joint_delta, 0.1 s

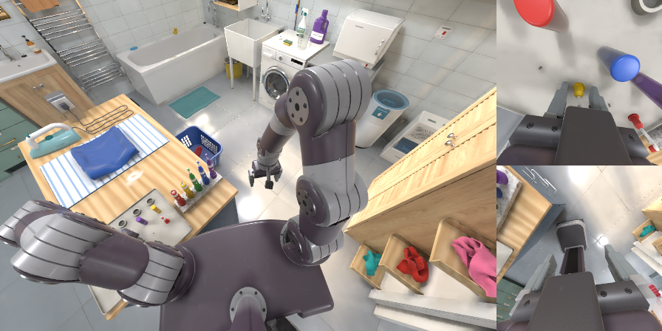R joints -9 15 9 136 0 20 9, 318 -144 271, 0 0 -100, 0 -100 0, 94. L joints 59 42 57 74 0 8 0, 230 467 23, -1 -1 -100, 85 -53 0, 42. Torso joints 890. Base. Camera 10 -12 892, 53 -11 -84, -21 -98 0

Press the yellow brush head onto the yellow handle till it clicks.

R499500500500499500502500 L501501499499500501499500 B500500500
